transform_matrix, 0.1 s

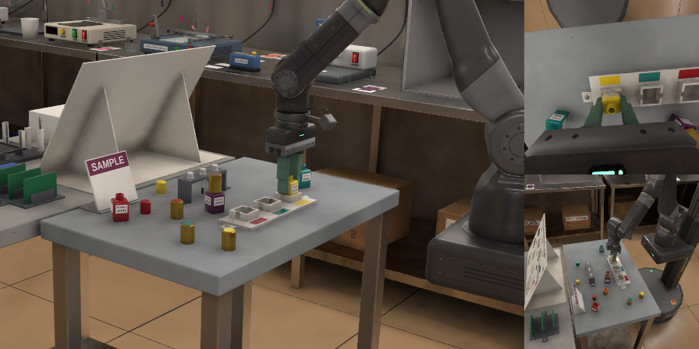R 483 88 839, 1 0 -100, 6 100 0, 29. Base. Camera -339 1556 1330, 50 -82 -27, -85 -52 4
matrix: -0.998 0.057 0.006 0.483 0.057 0.998 0.003 0.088 -0.005 0.003 -1.000 0.839; gripper: 0.029
base: 0.000 0.000 0.000

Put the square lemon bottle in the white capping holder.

matrix: -0.998 0.057 -0.004 0.483 0.057 0.998 0.000 0.088 0.004 0.000 -1.000 0.839; gripper: 0.041
